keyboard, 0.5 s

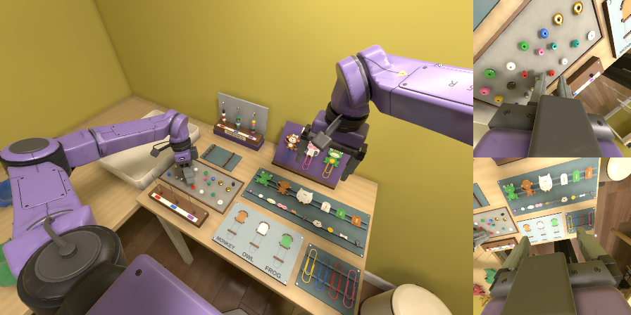R 199 364 312, 0 100 0, 85 0 -53, 94. L -167 607 457, 14 94 -31, 14 -33 -93, 25. Base. Camera 650, 0 74 68, 100 0 0

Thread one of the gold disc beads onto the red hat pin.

L> d37 f4 w2 q16 j13
